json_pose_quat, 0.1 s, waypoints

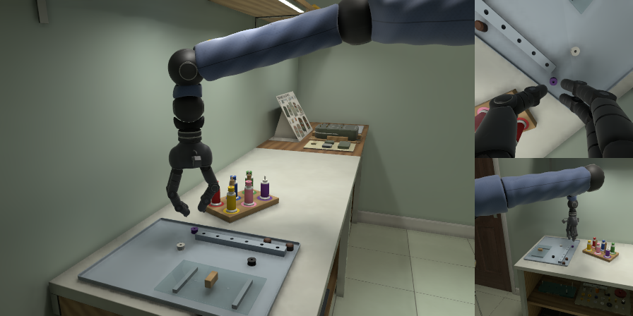R 844 -471 84, 0 0 -100, 80 60 0, 22, tips 0 -23 177, 15 21 178, -15 21 178. Base. Camera 408 299 450, 36 -90 -26, -93 -37 -1
{"arm": {"position": [0.844, -0.471, 0.084], "rotation": [0.001, -0.445, -0.896, 0.001], "gripper": 0.022, "thumb": [0.000, -0.023, 0.177], "index": [0.015, 0.021, 0.178], "middle": [-0.015, 0.021, 0.178]}, "base": [0.000, 0.000, 0.000]}

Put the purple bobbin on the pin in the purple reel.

{"arm": {"position": [0.843, -0.473, 0.075], "rotation": [0.005, -0.454, -0.891, 0.008], "thumb": [0.000, -0.024, 0.177], "index": [0.015, 0.022, 0.178]}, "base": [0.000, 0.001, 0.000]}
